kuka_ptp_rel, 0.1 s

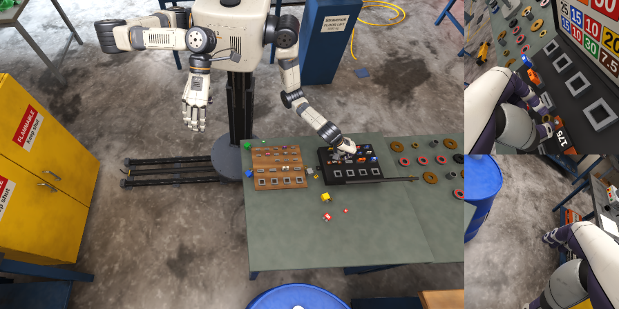R joints 113 18 -85 100 -103 94 -98, 521 19 1380, 0 0 -100, 100 0 0, 96, tips 15 -12 123, 21 106 124, 4 106 125, -13 107 122, -28 104 102. L joints 0 12 34 105 -26 -95 62, 342 576 971, -1 4 -100, 20 -98 -4, 2, tips 15 -34 124, 16 -56 126, 7 -45 63, -11 -43 56, -22 -42 51. Torso joints 892. Base. Camera 1008 240 2019, -48 -14 -86, -22 98 -4

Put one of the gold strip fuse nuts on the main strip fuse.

R: PTP_REL {A1 0.02, A2 0.03, A3 0.02, A4 0.08, A5 0.01, A6 0.03, A7 0.05}
L: PTP_REL {A1 -0.87, A2 -0.26, A3 0.48, A4 0.55, A5 1.21, A6 1.53, A7 -0.37}
L: GRIP(0.0)
